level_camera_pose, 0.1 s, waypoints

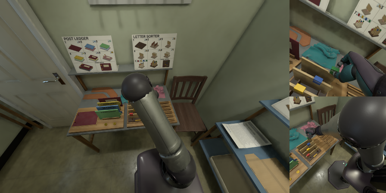R -17 662 579, -23 96 14, -11 -17 98, 2, tips 15 35 125, 16 59 126, 6 44 65, -10 43 57, -22 41 52. Base. Camera 867, 0 75 67, 100 0 0
R496665395477596514489483598002t500500500i500500500m500500500r500500500l500500500 B500500500

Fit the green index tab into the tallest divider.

R496667395477596513489484598000t502509497i501493497m500500501l501499501
